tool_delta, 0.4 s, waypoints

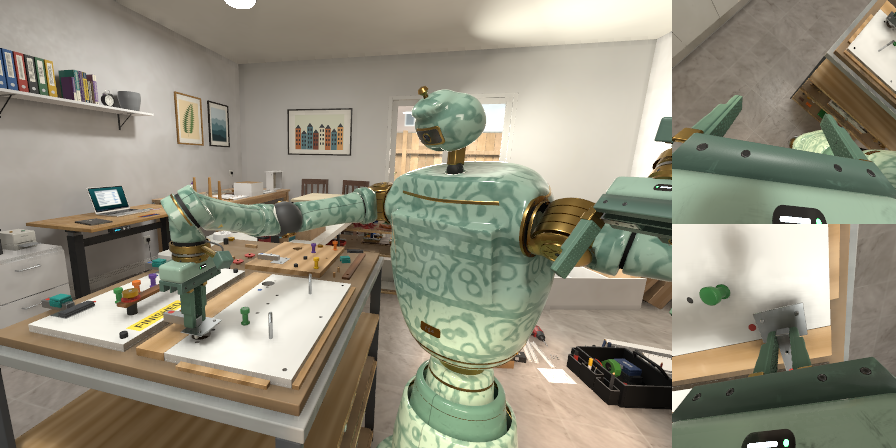R -264 305 581, -1 100 2, -27 1 -96, 17. L 294 122 323, -57 81 -15, -24 1 97, 110. Base. Camera 376, 0 20 98, 100 -2 0

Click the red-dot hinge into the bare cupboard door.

R500500512499502500483 L500500500 B500500500
